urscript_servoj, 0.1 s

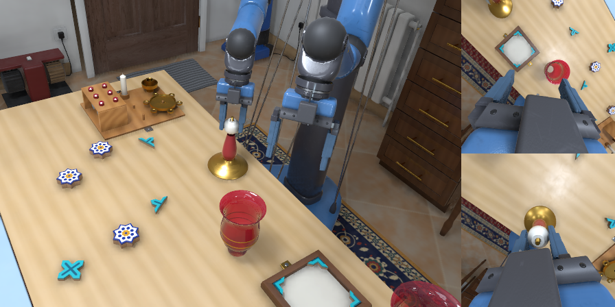R joints -47 12 83 0 -80 0, 408 142 148, 17 19 -97, 74 -68 -1, 41. L joints 30 13 111 -4 -104 9, 485 464 314, 26 22 -94, 64 -77 0, 94. Torso joints 815. Base. Camera 972 898 843, -46 -61 -64, -83 55 7
servoj([-0.8256, 0.2020, 1.4510, 0.0063, -1.3951, -0.0013]) # right
rq_move(143) # right
servoj([0.5215, 0.2193, 1.9449, -0.0626, -1.8161, 0.1514]) # left
rq_move(0) # left
set_torso([0.815])
set_base([0.000, 0.000, 0.0000])

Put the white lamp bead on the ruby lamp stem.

servoj([-0.8255, 0.1997, 1.4321, 0.0063, -1.3732, -0.0014]) # right
rq_move(156) # right
servoj([0.5212, 0.2185, 1.9464, -0.0629, -1.8167, 0.1517]) # left
